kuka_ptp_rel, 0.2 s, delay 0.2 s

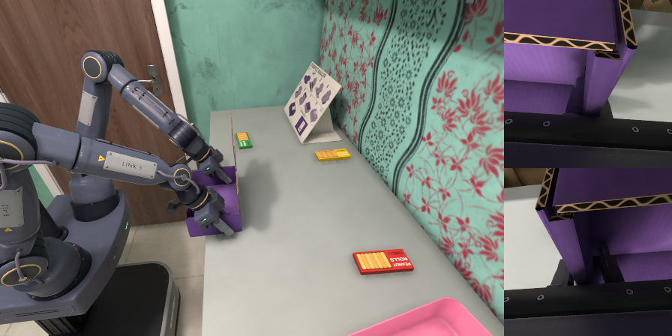R joints -30 31 -16 103 -43 28 48, 552 -116 824, 51 -1 -86, 1 100 -1, 30. L joints -25 31 -8 104 -54 28 58, 556 108 824, 55 0 -84, 0 100 0, 9. Torso joints 351. Base. Camera 588 -649 1402, 6 81 -58, 99 -11 -4

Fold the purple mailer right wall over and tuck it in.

R: PTP_REL {A1 2.17, A2 2.18, A3 1.51, A4 -4.05, A5 1.58, A6 1.07, A7 -2.55}
L: PTP_REL {A1 2.00, A2 2.37, A3 1.47, A4 -4.41, A5 2.00, A6 1.11, A7 -3.24}
L: GRIP(0.5)
